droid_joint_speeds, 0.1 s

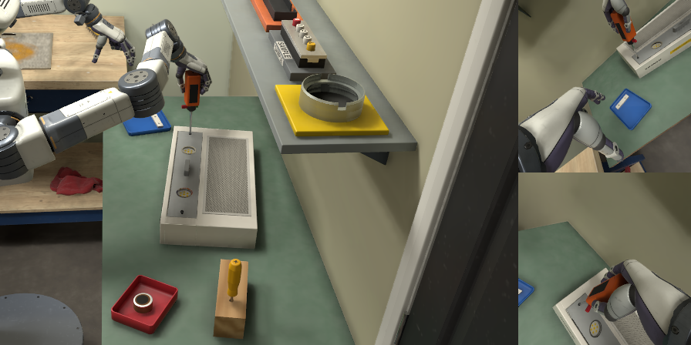R joints 105 -6 -94 63 -108 77 -111, 628 147 237, 0 1 -100, 100 6 0, 35, tips 20 23 124, 19 74 125, 4 72 125, -13 70 121, -28 68 109. L joints 75 95 -59 120 94 -67 9, 440 399 228, 1 0 -100, -95 30 -1, 96, tips 15 13 123, 24 -106 124, 6 -106 126, -10 -40 66, -21 -39 60. Torso joints 648. Base. Camera 55 -1532 1179, 37 73 -57, 92 -38 10

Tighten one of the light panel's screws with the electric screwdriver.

[0.00, 0.00, 0.00, 0.01, 0.00, 0.00, 0.01, 0.79, 0.000, 0.000, 0.000, 0.000, 0.000, 0.000, 0.000, 0.000, 0.000, 0.000, 0.000, 0.000, 0.000, 0.000, 0.000, 0.00, 0.00, 0.00, 0.01, 0.00, 0.00, 0.00, 0.00, 0.000, 0.000, 0.000, 0.000, 0.000, 0.000, 0.000, 0.000, 0.000, 0.000, 0.000, 0.000, 0.000, 0.000, 0.000, 0.000, 0.000, 0.000, 0.00]
